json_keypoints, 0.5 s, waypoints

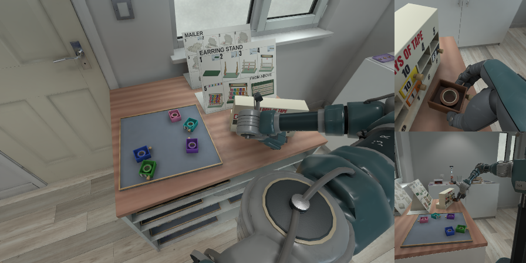R 173 -586 893, 22 -44 -87, -89 -45 1, 43, tips 15 19 124, 23 77 125, 6 77 125, -10 42 56, -22 42 51. Base. Head -50 48. Camera 101 -67 1421, 43 -51 -74, -77 -64 0
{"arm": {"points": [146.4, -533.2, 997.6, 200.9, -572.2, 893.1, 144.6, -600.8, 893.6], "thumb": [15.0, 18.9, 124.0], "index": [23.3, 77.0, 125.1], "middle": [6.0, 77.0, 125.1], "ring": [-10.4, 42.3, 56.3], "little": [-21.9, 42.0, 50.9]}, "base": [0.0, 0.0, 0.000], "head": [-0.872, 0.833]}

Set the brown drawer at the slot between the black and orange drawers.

{"arm": {"points": [102.3, -576.4, 997.4, 154.5, -614.2, 893.4, 113.7, -640.1, 893.5], "thumb": [16.3, 39.1, 119.5], "index": [22.5, 65.6, 123.2], "middle": [5.5, 65.7, 122.3], "ring": [-10.6, 42.5, 56.0], "little": [-21.4, 41.5, 51.2]}}
